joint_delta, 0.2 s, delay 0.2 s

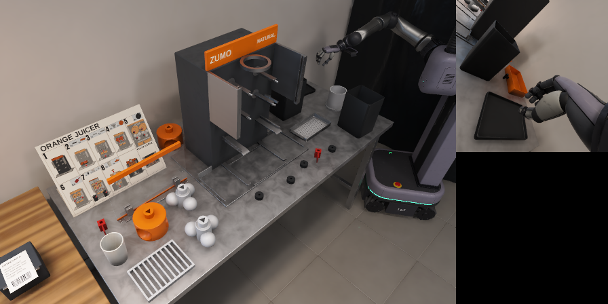R joints 114 38 68 94 56 39 -115, 642 -41 905, 37 13 -92, 89 24 39, 18, tips 13 24 105, 18 55 105, 3 55 105, -10 56 102. Torso joints 603. Base. Camera 804 1694 1775, 15 -72 -68, -98 -20 0

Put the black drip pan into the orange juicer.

R501499500501499502502499t500500500i500500499 B511473512
